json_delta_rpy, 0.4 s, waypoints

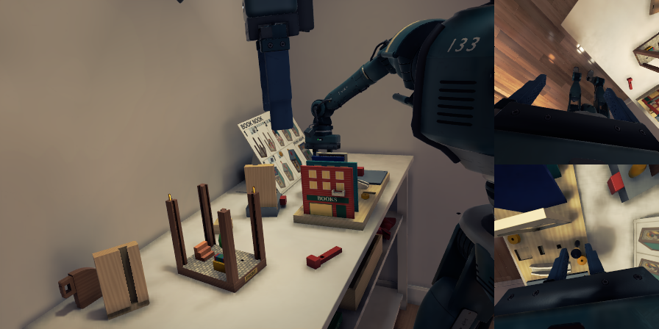R 194 -679 100, 9 16 -98, 88 -48 0, 32. L 403 205 470, 0 0 -100, 0 -100 0, 110. Base. Camera 437 653 540, 1 -96 -28, -99 2 -11

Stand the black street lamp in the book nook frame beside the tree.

{"right": {"position": {"x": -0.2, "y": 0.1, "z": -0.1}, "grip": 0.00}, "left": {"position": {"x": -0.1, "y": 0.0, "z": 0.0}}}
